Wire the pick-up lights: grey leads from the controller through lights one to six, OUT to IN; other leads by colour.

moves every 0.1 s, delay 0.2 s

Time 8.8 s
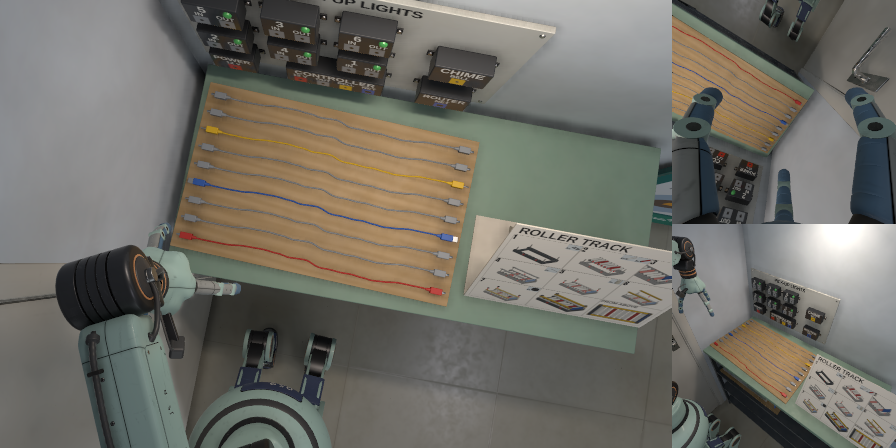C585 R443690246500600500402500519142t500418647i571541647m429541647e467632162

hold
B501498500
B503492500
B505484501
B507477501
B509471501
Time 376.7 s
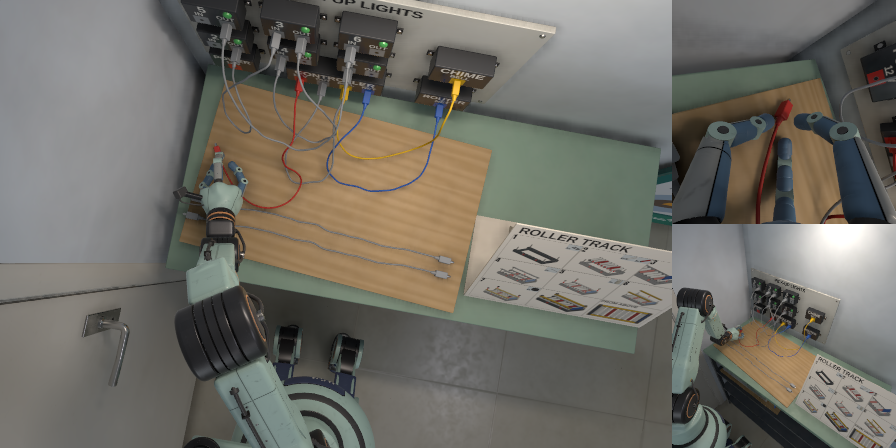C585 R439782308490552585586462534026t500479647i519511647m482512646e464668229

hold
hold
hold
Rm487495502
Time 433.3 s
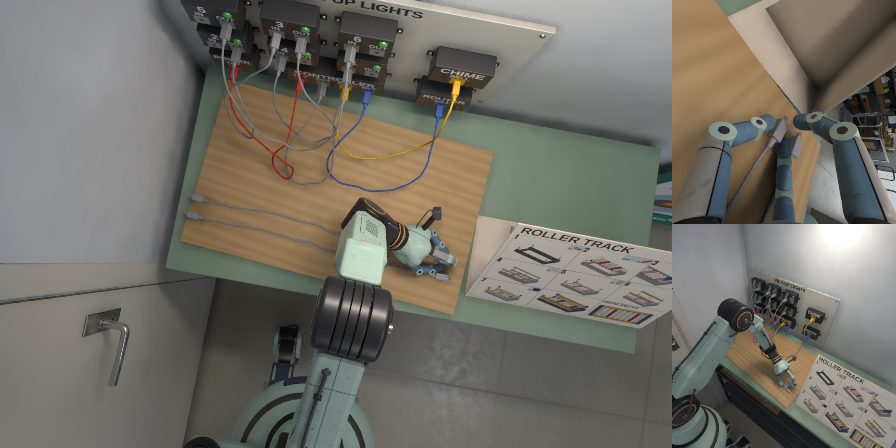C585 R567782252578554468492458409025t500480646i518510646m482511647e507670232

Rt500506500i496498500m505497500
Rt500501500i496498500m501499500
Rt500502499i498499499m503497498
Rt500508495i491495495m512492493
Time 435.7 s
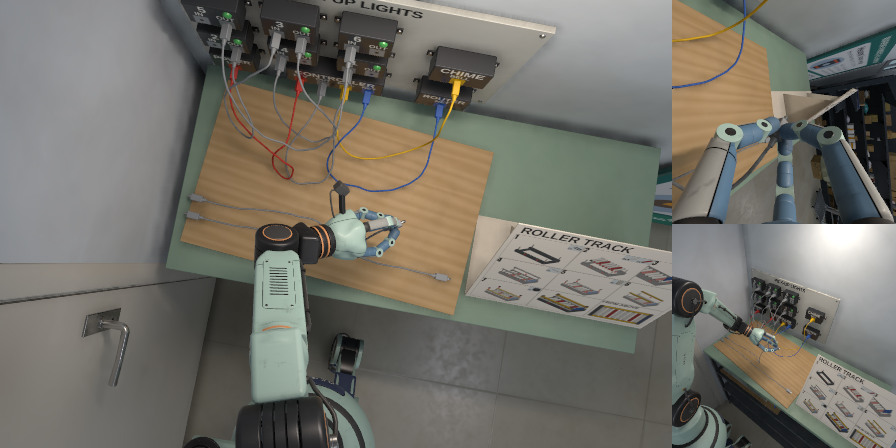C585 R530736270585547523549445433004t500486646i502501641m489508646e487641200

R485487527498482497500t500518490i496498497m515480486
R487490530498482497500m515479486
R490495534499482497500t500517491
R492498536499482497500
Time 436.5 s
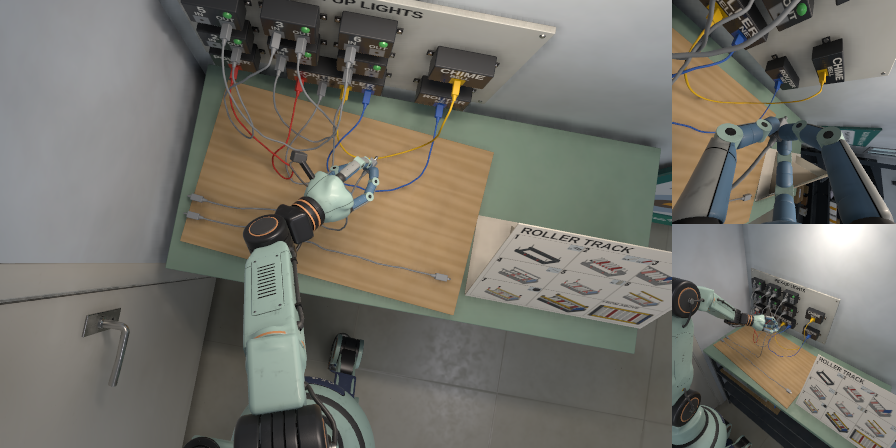C585 R519728297568543559569436466004t500486646i502501640m488507646e487640198

R499508543500482497500t499518490i499500500m515479485
R502508543500483497500
R504508539500484497500t500518491i493495495m521487486
R505507533501486497500
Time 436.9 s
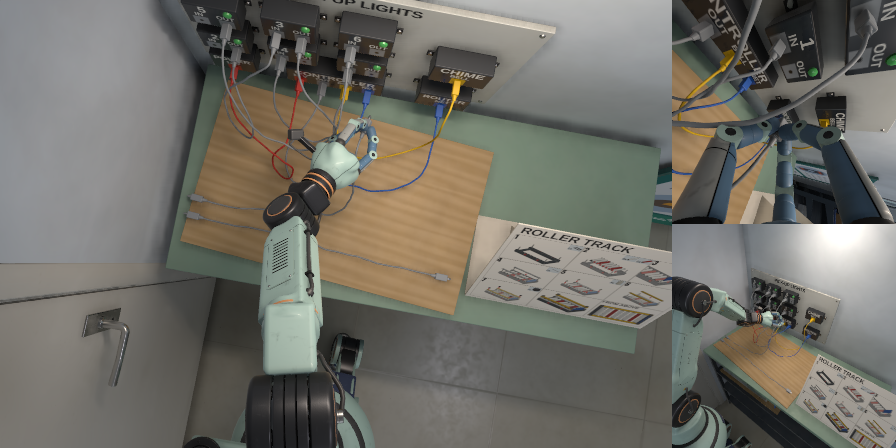C585 R517732319550540577572432488004t500486646i502501640m488507646e489645207

R506505526501488498500
R505504520500491499500
R504503512500495499500
Rt500513493i496497497m516488490
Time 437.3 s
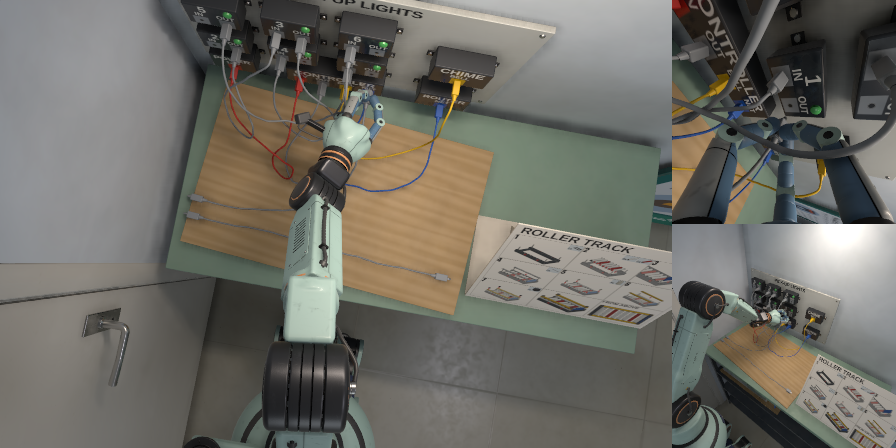C585 R519734332536538585570429502003t500486646i502502640m490509646e493650215

Rt500512494i497498498m514488491
hold
hold
R500499503500501500500
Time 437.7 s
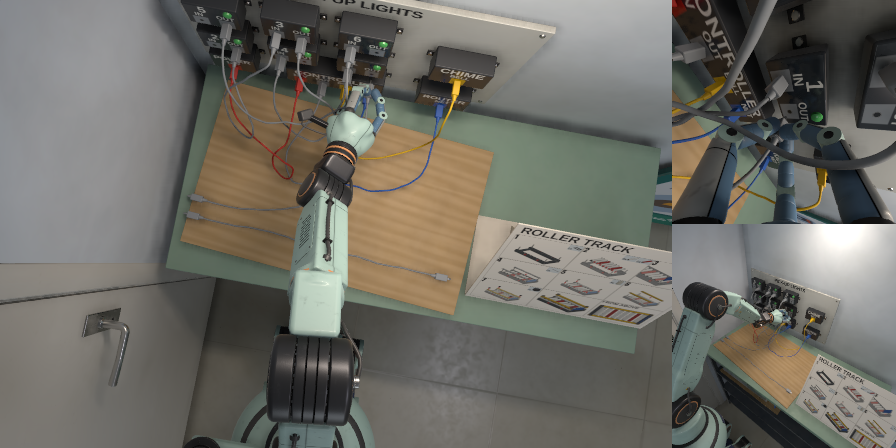C585 R519735335534538586570428504004t500486646i502502640m490510646e494652216

R499498505500503501500
R499499506499503501500
R500499505499502500500
R500499505
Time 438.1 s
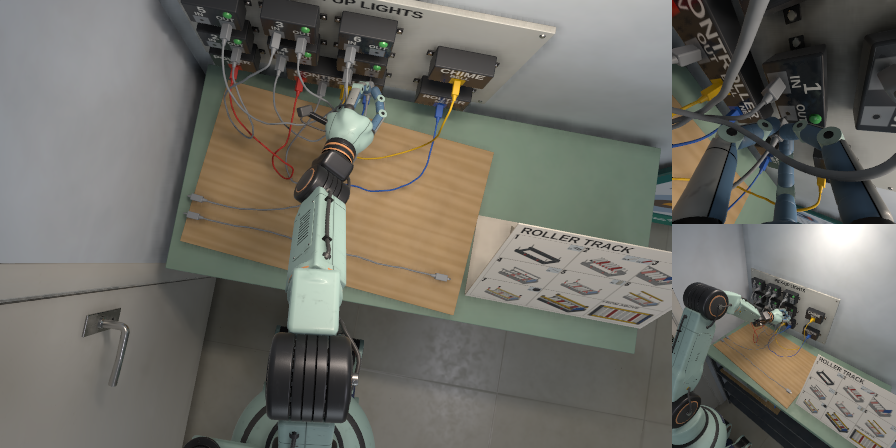C585 R519734336536538585570429502004t500486646i502502640m490510646e493652217

R500499504500501500500
R500500503
R501500503t500513494m515488491
Rt500515493i495496497m517487489
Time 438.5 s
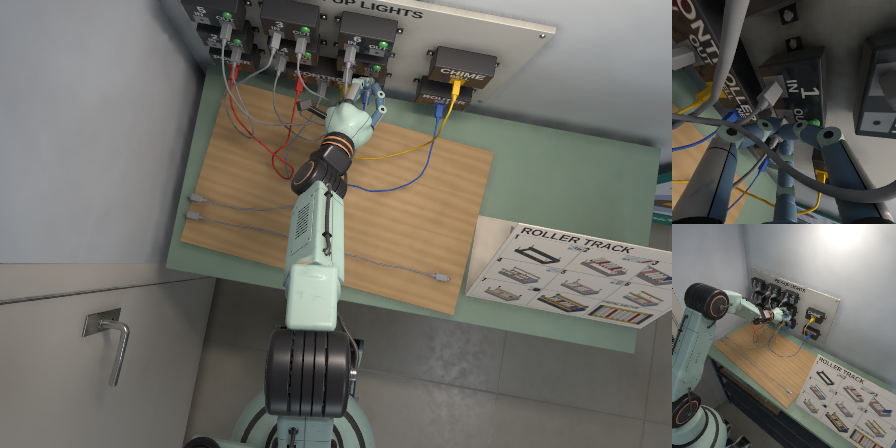C585 R519734338537539584570429502004t500486646i502502640m490510646e493653218

Rt500516491i493495495m519485487
Rt500517491i492495495m520485486
Rt500516491i493495495m519486487
Rt500515492i494496496m518486488
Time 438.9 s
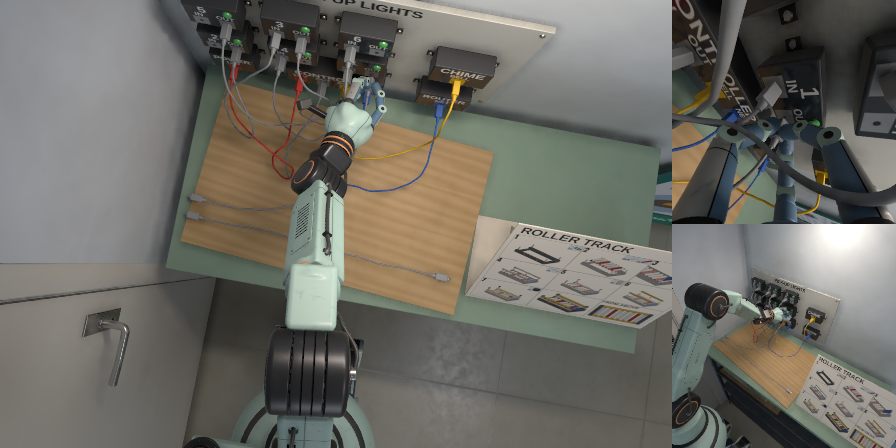C585 R519734338537539584570429502004t500487646i502502640m490510646e493653218

R501501504501500500500m517486488
R501502506502500500500m517486489
R502502506502500500500t500514493i495496497
R502501507
R502501508
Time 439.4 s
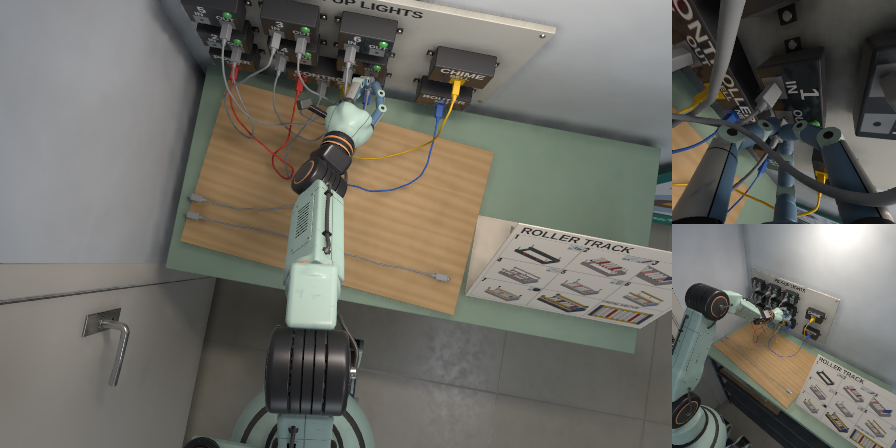C585 R519734338537538585570429501003t500487646i502502640m490510646e493654219

R502501508
R503501509
R503502509
R503502509i496497498m516487490
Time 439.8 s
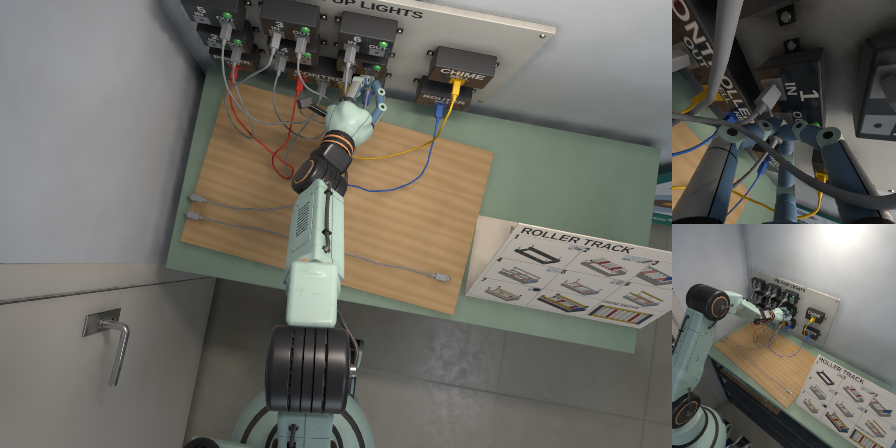C585 R519734339537537585570429500003t500487646i501502640m490510646e493654220

Rt500513494m515487490
Ri497498498
hold
R502502506t500512494m514487491
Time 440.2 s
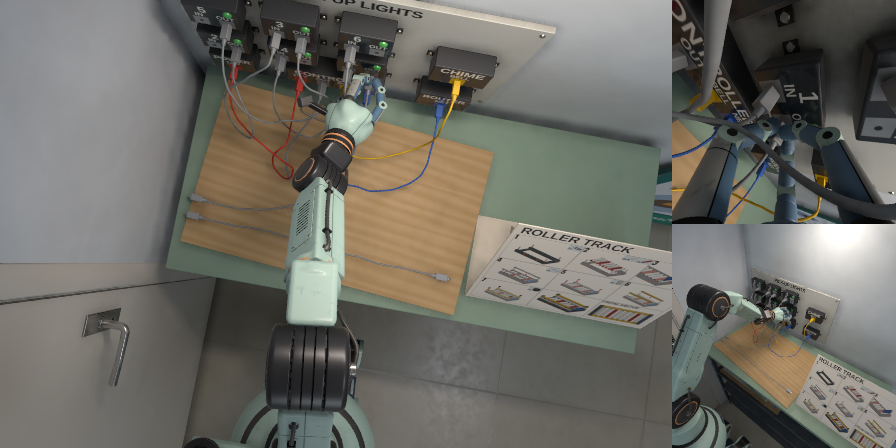C585 R519734340537537585570429500003t500487646i501501640m491511646e493655220

R501501504
R500500501
Rt500513494m515486490
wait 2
Rt500511494i498499499m513489491
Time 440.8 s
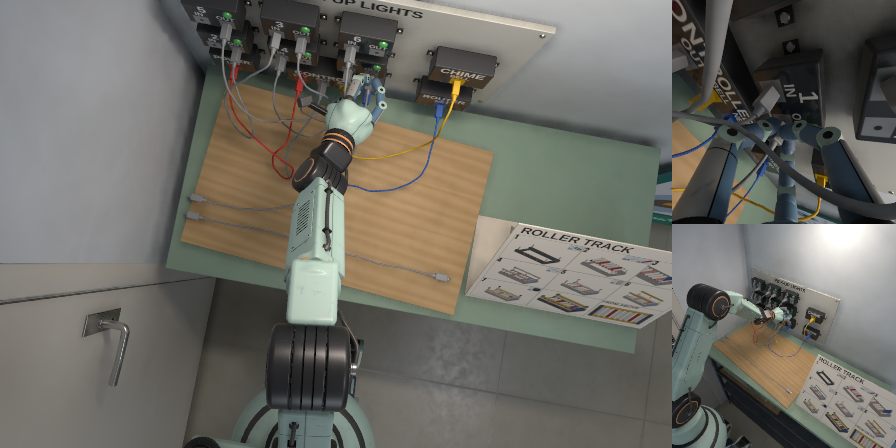C585 R519734340537537585570429500003t500487646i502501640m491511646e493654220

Rt500503497i505503502m505493496
Rt500495499i514508505m495499499
Rt500492500i516509506m492501500
Rt500492501m490501501
Rt500494501m491500501
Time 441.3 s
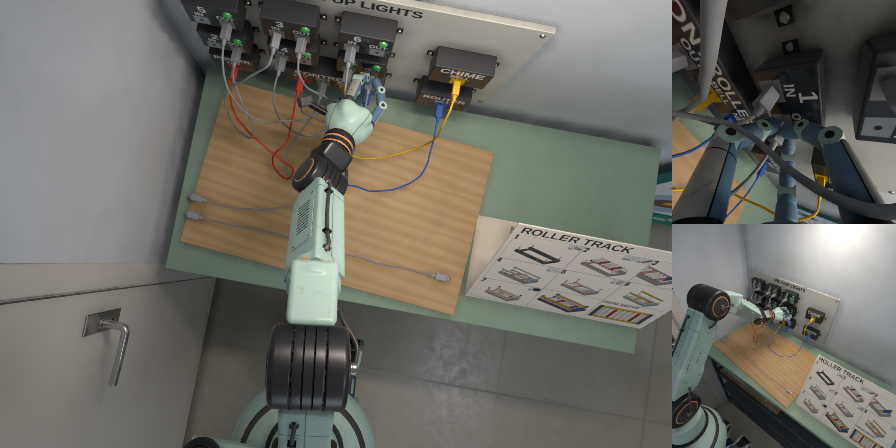C585 R519734340537537585570429500007t500485646i506504642m491511646e493654220

Rt500495501m496499501
Ri502501501m499499500
Rt500498501i502501501m501500500
Rt500502499i498498499m504498498
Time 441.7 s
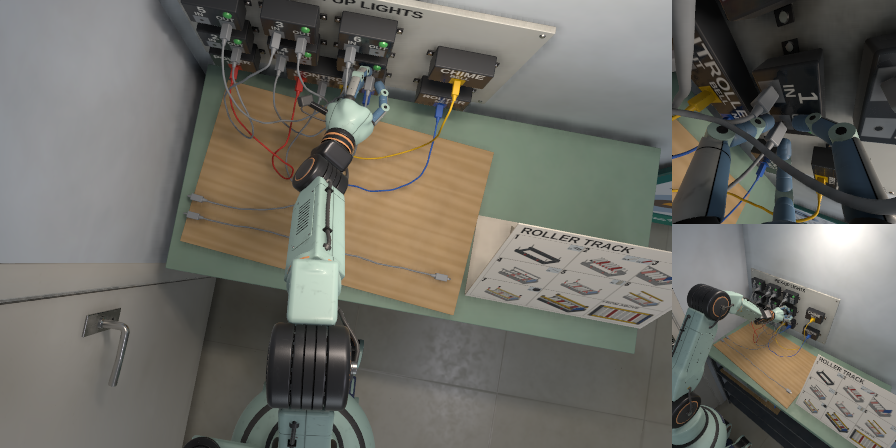C585 R520734340537537585570429500026t500478646i517510646m481511647e493654220

R500500499500500499500t500507498i493496497m508496497
R499501498499500498500t500508497i492495496m509495496
R499501496498499496500t500504499i496498499m504498499
R499501494496498495500t500499501i502501502m498501501
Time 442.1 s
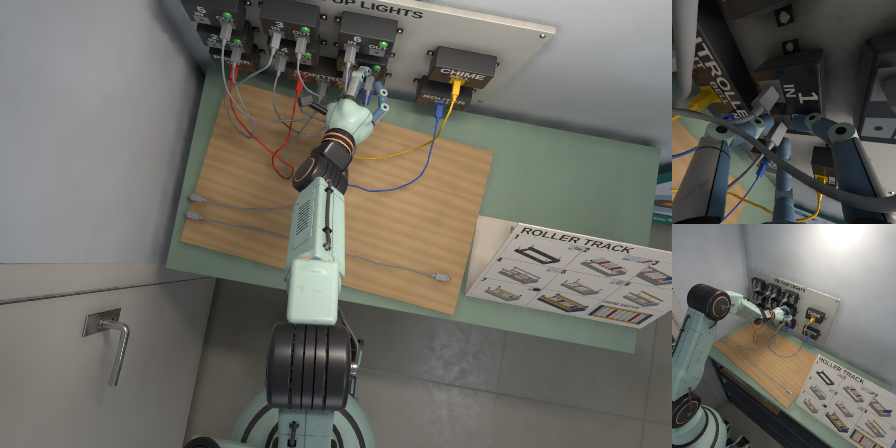C585 R519734340537537585570429500021t500479646i515509645m484509645e493654220

R499502492496498494500t500497502i505503503m496501502
R499502491496498494500t500498501m497501501
R499502492496499495500i502501501
R499502495497499497500t500501500
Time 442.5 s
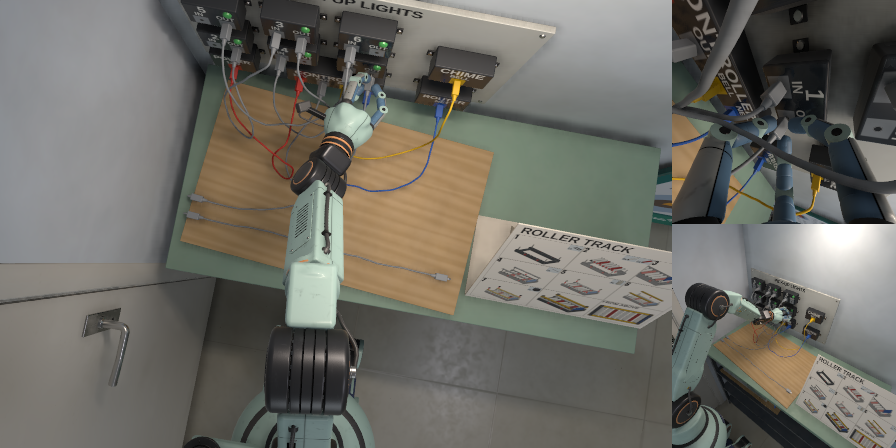C585 R519735337538538584565424505017t500481646i513508645m485509645e493653219

R500501497498499498500
hold
R500500500
hold
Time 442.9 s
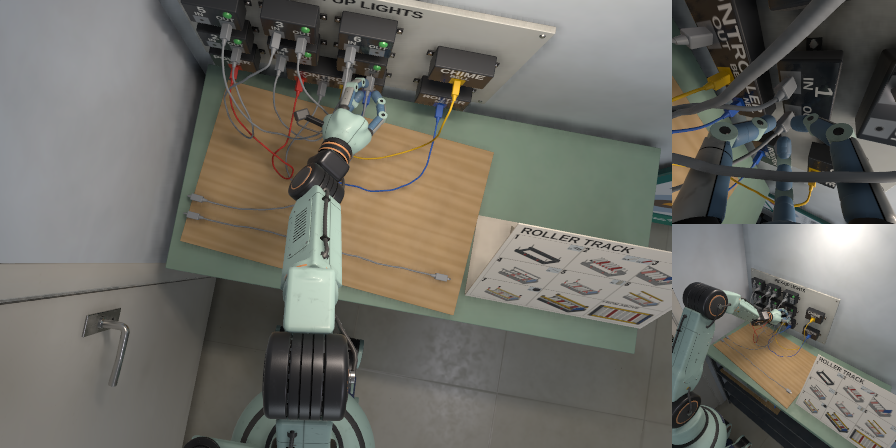C585 R519736335538540583560421510020t500481646i515509646m484509646e493652217

hold
Ri499500500
hold
hold
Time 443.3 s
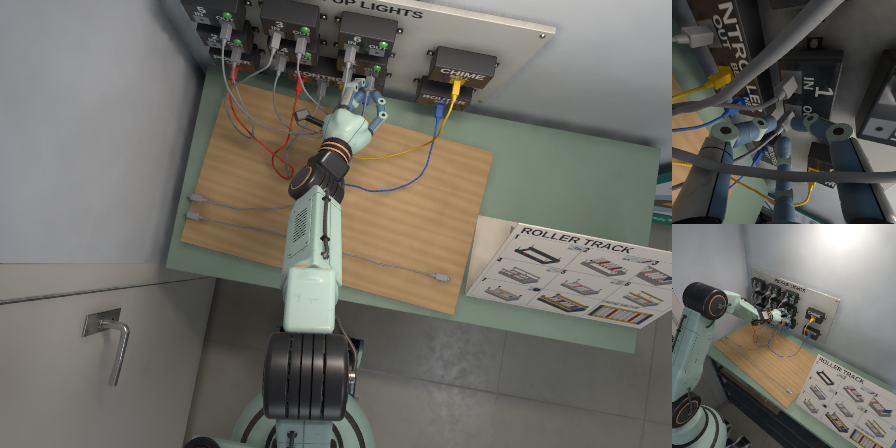C585 R519736335538540583560421510020t500482646i515509646m484509646e493652217

Rm501500500
hold
hold
R500501500501501501500t500502499i498499499m502498499
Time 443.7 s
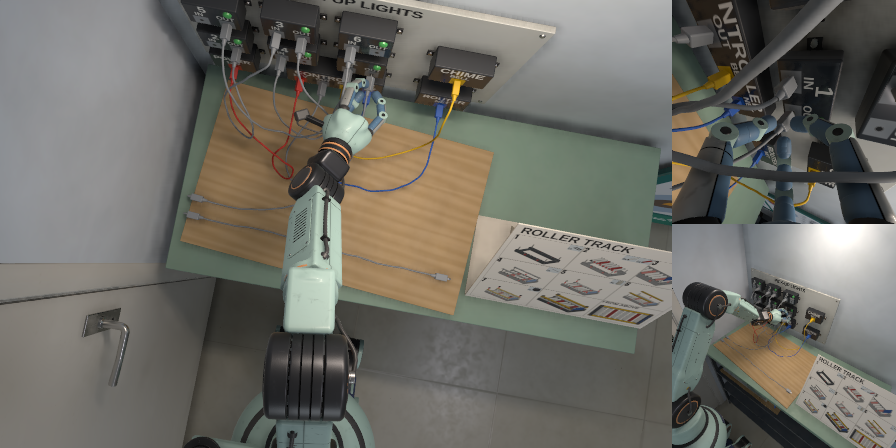C585 R519736335538540583560421510019t500481646i514509646m484509646e493652217

R500501500502501503500t500505498i494496497m506496498
Rt500507497i491494495m509495496
hold
Rt500504499i495497498m505497498
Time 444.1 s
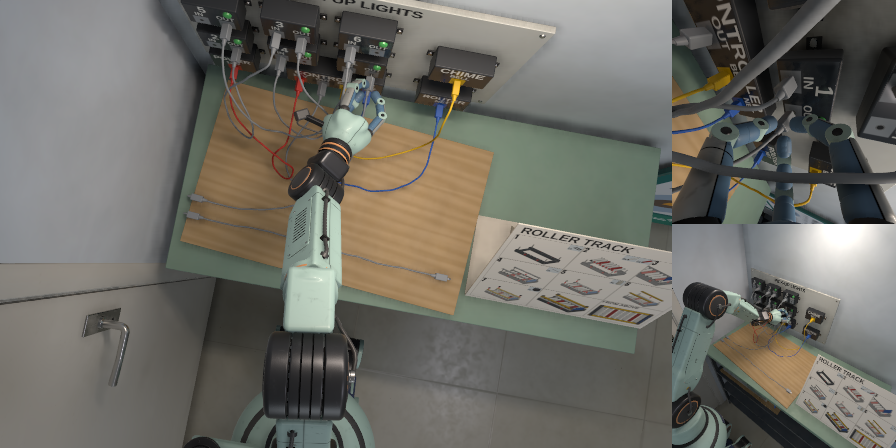C585 R519736335538539583562422509015t500483646i513508645m486508645e493652218

Rt500501500i500500501m501499500
hold
R500500500t500501500
hold
hold
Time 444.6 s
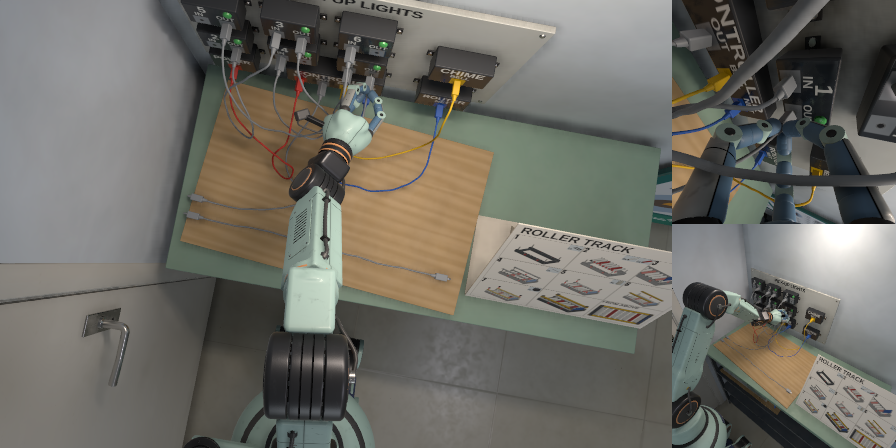C585 R519736334538539584562422508004t500487645i507504643m491506644e493652217

R500497500t500502500i499500500m502499500
R501495501t500502499m503498499
R501496502m502499499
R501498503i499499500m503499499
R501500504t500502500m503499499
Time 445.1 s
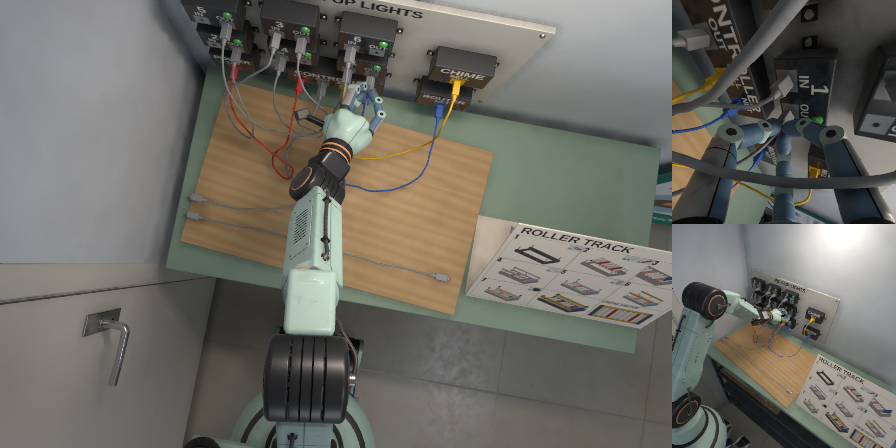C585 R519735334538540584562422509003t500488645i506504643m491505644e493652217

R501500505
R501501506
hold
R501500506501500500500i499500500m504499499
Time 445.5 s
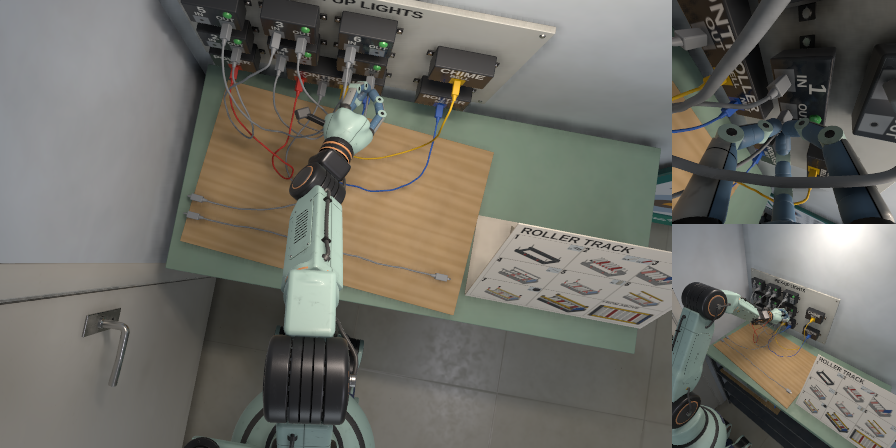C585 R519734335538540583562422509003t500488645i506503643m490504644e493652217

R501500506
Rt500503499
hold
hold
